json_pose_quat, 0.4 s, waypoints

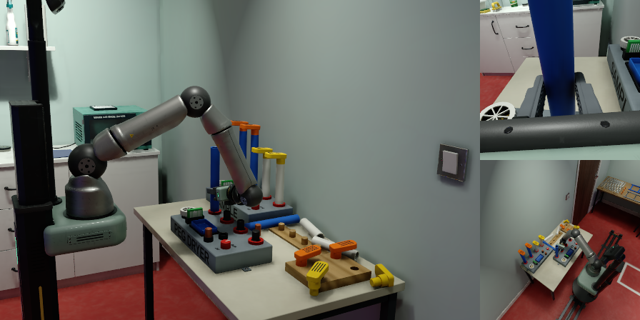R 500 59 150, -15 98 -15, 99 15 0, 33. Base. Camera -244 -1531 662, 46 86 -22, 88 -47 2
{"arm": {"position": [0.500, 0.059, 0.150], "rotation": [0.493, -0.495, -0.576, -0.424], "gripper": 0.033}, "base": [0.000, 0.000, 0.000]}

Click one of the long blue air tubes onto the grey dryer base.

{"arm": {"position": [0.501, 0.058, 0.145], "rotation": [0.489, -0.502, -0.579, -0.417], "gripper": 0.022}}
